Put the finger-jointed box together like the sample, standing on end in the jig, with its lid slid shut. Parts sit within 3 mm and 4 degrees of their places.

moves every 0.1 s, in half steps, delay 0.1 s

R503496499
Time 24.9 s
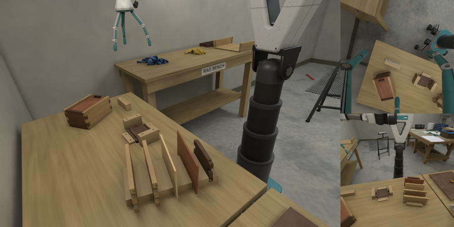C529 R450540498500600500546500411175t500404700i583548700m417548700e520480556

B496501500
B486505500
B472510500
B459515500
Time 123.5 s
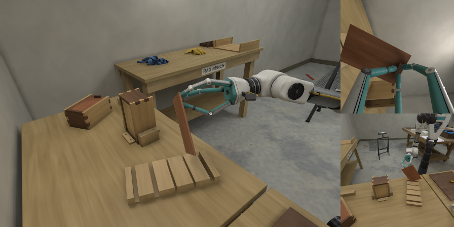C529 R506558380403505477483418555016t500493699i515511700m486512700e664579400

R466370552531482513500
R457382565531484513500
R448392579531484513500
R440406589531484515500
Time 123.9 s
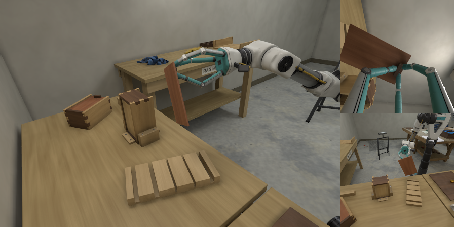C529 R501538389405503468484409538016t500493699i515511700m486512700e651570428

R434422600531484515500
R430440606531484515500
R426454611531484515500
R423472615530484517500
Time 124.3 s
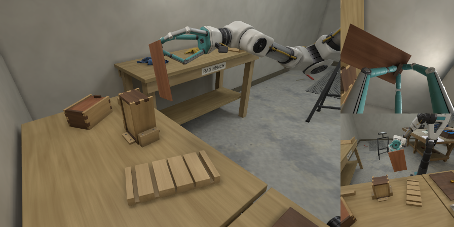C529 R489527404409502459489403521016t500493699i515511700m486512700e641546457

R421486612528484517500
R432504599526486516500
R447514581522490514500
R471512556
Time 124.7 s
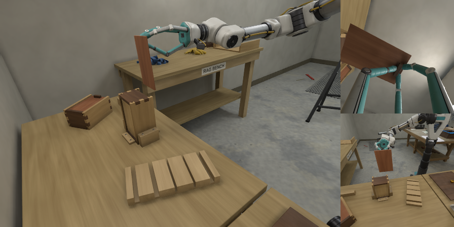C529 R477527421413501451497400505016t500493699i515511700m486512700e629513474

hold
hold
R505496498502500501500
hold
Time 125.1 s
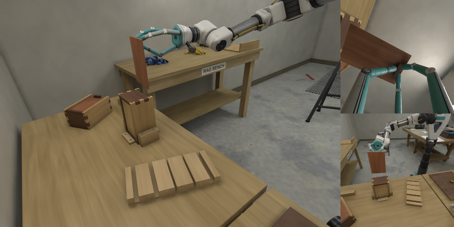C529 R474528427413500450500400501016t500493699i515511700m486512700e627508474

hold
hold
R503512499495494502500
R499526502490488503500
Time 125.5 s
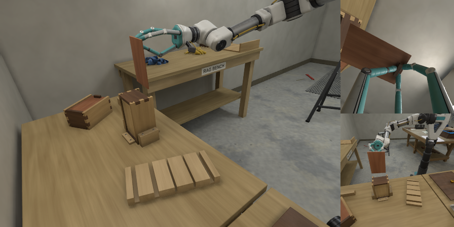C529 R474528426413500450500400500016t500493699i515511700m486512700e626508474

R501532503491486501500
R504528501
R507518498
hold
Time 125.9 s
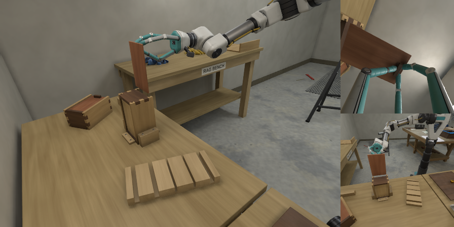C529 R473533427417497444500400504016t500493699i515511700m486512700e622508473

hold
hold
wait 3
R508494496
hold
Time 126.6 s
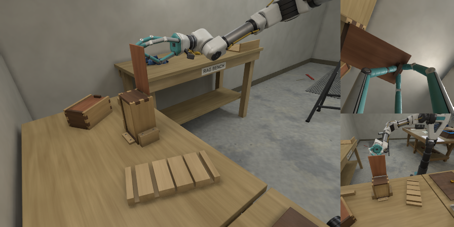C529 R473534427417497444500400505016t500493699i515511700m486512700e622508472

hold
R507494498
hold
hold
hold
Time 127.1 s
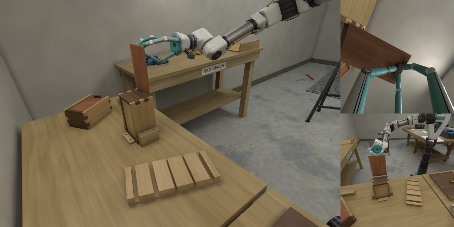C529 R474534426417497444500400504016t500493699i515511700m486512700e622508473

R505498498
R504500499499502502500
R504504499
R506504500
R505504498
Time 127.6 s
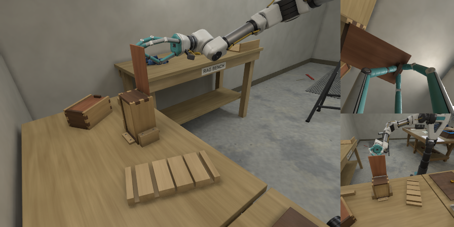C529 R474535427417497445501400505016t500493699i515511700m486512700e622509472

R505506498
R505508498
R505508498
hold
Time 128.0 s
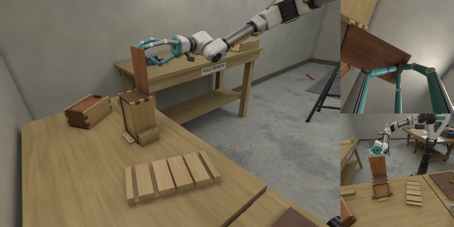C529 R474537427417497445501400505016t500493699i515511700m486512700e622510472

hold
R505498498
hold
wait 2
R508516496
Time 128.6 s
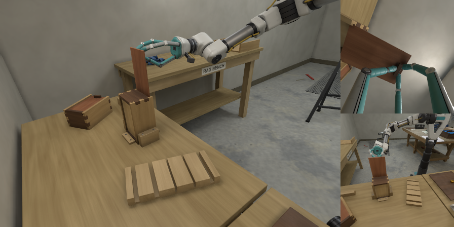C529 R474537427417497445501400505016t500493699i515511700m486512700e622511472

R508540496
R508574496
R505596498
R505612498
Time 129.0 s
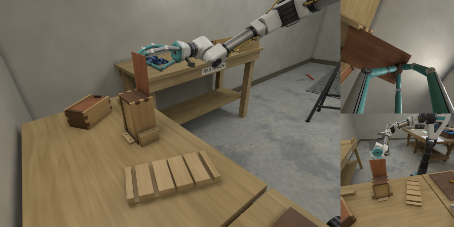C529 R474545427417497445501400505016t500493699i515511700m486512700e621517469

R505618498
R505620498
R506618496
R504596495
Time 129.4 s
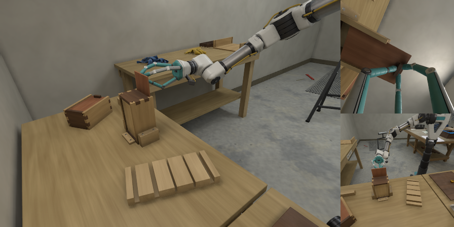C529 R474565427417496445501400505016t500493699i515511700m486512700e618529461

R504570495
R505544498
R505530498
R504514499
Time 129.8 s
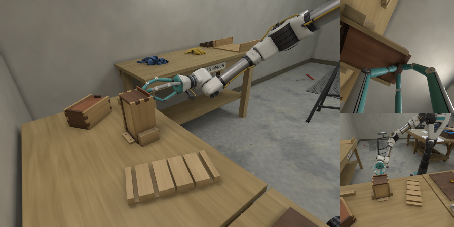C529 R474577426417496445501400505016t500493699i515511700m486512700e615535455

R505506498
hold
hold
hold
hold
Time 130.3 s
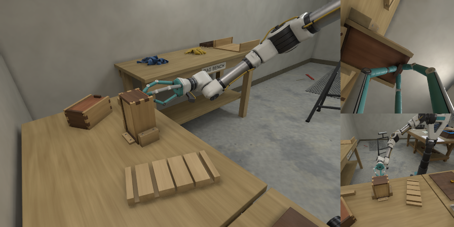C529 R474579427417496445501400505016t500493699i515511700m486512700e615536454

R504498499
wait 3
Rt500486500i503502500m497502500
Rt500490498i505503500m496503500
Rt500492497i506504500m494503500
Rt500487500i505502500m494502500
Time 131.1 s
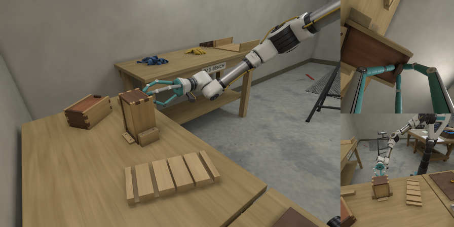C529 R474579427417496445501400505029t500483697i519514700m483515700e615536454

Rt500492502i502499500m497499500
Rt500495502i498498500m501496500
Rt500502501i496498500m506494500
Ri493496500m510492500
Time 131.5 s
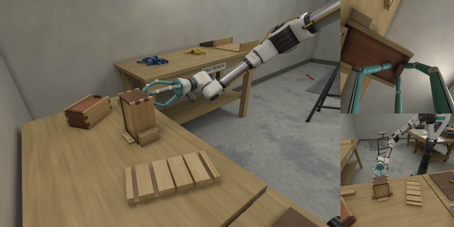C529 R474579427417496445501400505035t500476699i519514700m481514701e615536454

Ri491495500m513491499
Ri491494499m513491497
Rm509493496
R503500497i499496498m502495496
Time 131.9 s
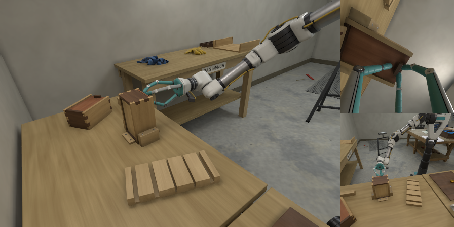C529 R474578427417496445501400505022t500477699i512511701m492511700e615536454

Ri504497498m495497496
Ri509499498m488499498
R512500502i505499500m494499500
R528498512i497499501m503499502
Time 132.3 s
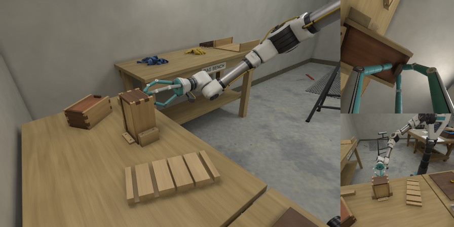C529 R474579427417496445501400505030t500477699i518512699m484513698e615536454

R541496521t500499500i495499501
R553496525t500498500i496500500m505499500
R561494531t500496500i502501500m499501500
R575492540t500491500i511505500m488505500
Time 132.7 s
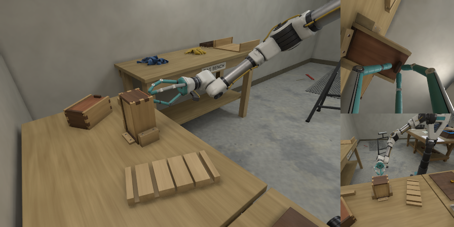C529 R481579431417497445501400505026t500475699i514512700m490512699e621534459

R587490546t500487501i515506500m482506501
R594490551t500484500i517507499m480507500e554454551
R584490543t500488500i513505499m486505500
R556492527t500495500m492503500
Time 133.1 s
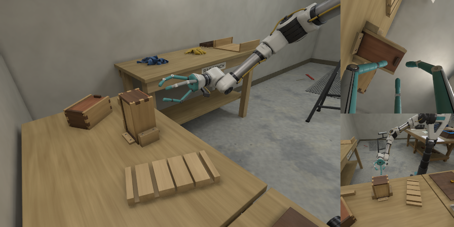C529 R495578439417497445501400505065t500458700i532519699m468519699e630526468

Rt500501500i503501500
Rt500503500
hold
hold
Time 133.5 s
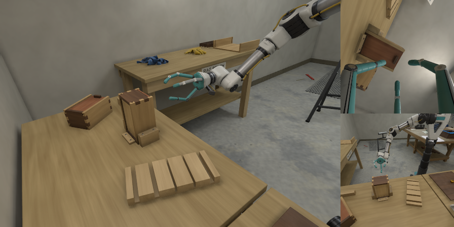C529 R498578440417496445501400505068t500459700i535520699m466520700e632524470

hold
hold
hold
hold
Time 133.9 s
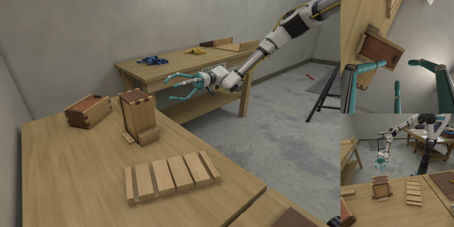C529 R498578440417496445501400505068t500459700i535520699m466520700e632524470

hold
hold
hold
hold
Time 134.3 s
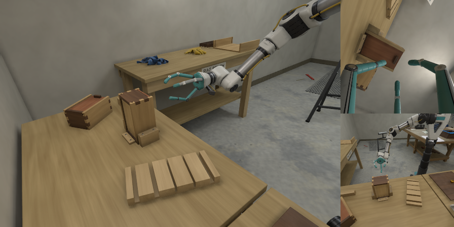C529 R498578440417496445501400505068t500459700i535520699m466520700e632524470

done
